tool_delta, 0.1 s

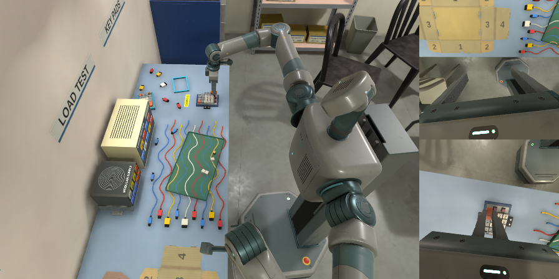R 11 1064 1108, 0 100 0, -4 0 -100, 16. L 68 845 148, 0 100 0, -10 0 100, 128. Base. Camera 1119, -1 81 58, 100 1 0

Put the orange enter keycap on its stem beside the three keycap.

R502500510500499501497 L500500500500500500500 B500500500
